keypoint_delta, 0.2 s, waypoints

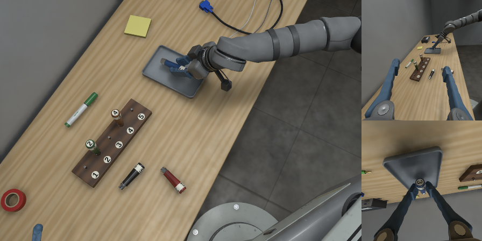R -25 903 533, -54 78 32, -52 -1 -86, 22. L -226 698 23, 14 25 96, 92 34 -22, 124. Camera 958, -2 93 37, 100 2 0

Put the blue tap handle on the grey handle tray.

R500520500500500496504500504 L500500500
